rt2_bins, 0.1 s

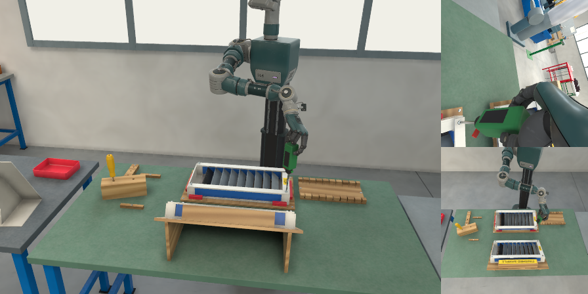R 493 295 261, 34 -17 -92, 41 91 -2, 36, tips 17 21 124, 23 71 126, 7 71 125, -10 42 56, -21 38 54. Base. Camera 1824 706 926, -79 -44 -43, -49 87 0

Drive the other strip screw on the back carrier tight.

0 128 128 128 128 128 130 201 128 128 128 128 128 128 128 128 128 128 128 128 128 128 128 128 128 128
